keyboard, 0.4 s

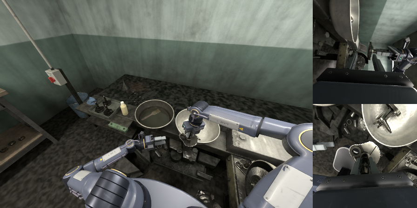R 200 578 355, 0 100 1, 98 0 22, 24. L 41 660 365, 98 -1 18, -1 -100 0, 46. Base. Head 18 42. Camera 871, -1 67 74, 100 1 0

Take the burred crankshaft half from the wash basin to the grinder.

R> d68 r35 s12 q1 x24
